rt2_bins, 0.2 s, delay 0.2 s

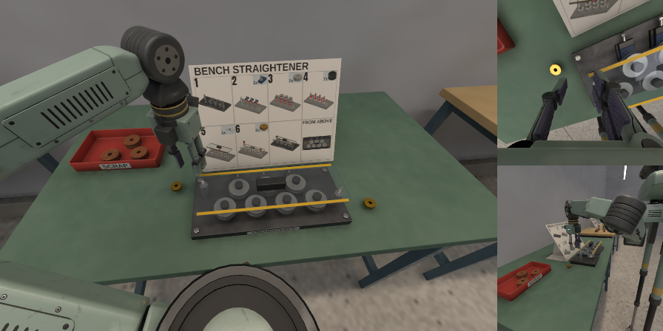R 582 94 126, -1 0 -100, -40 -92 1, 43. Base. Head -7 49. Camera 234 -9 496, 66 -8 -75, -12 -99 0

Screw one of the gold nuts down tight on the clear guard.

0 132 142 102 128 128 167 164 128 128 128 128 128
